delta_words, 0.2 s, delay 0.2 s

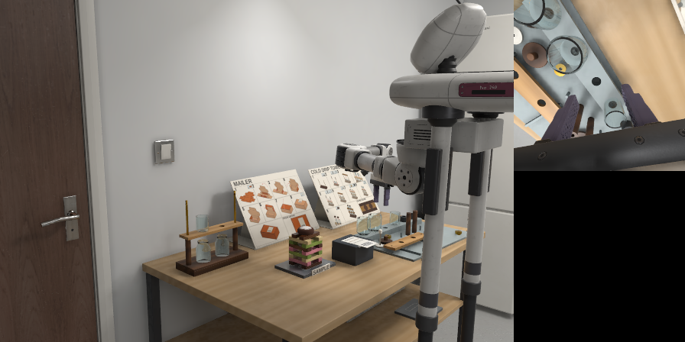R 543 486 2026, -1 100 -1, -37 1 93, 60. Base. Camera 1419, 0 17 99, 100 1 0

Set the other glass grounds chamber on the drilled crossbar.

R right 71 down 25 away 41 tipaway 1 ccw 1 tipright 1 B500500500
